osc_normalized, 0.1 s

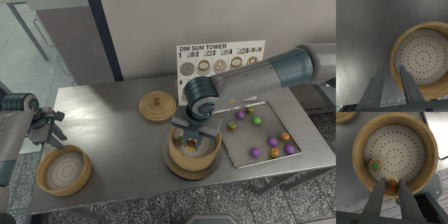R 403 181 206, 0 0 -100, -37 -93 0, 28. L 464 700 96, 0 0 -100, -99 -16 0, 34. Base. Camera 122 256 802, 57 1 -82, 0 -100 -1

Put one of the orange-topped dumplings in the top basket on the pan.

[-0.001, -0.005, -0.082, 0.000, 0.000, 0.000, 0.58, 0.000, 0.000, 0.000, 0.000, 0.000, 0.000, 0.47, 0.000, 0.000, 0.000]
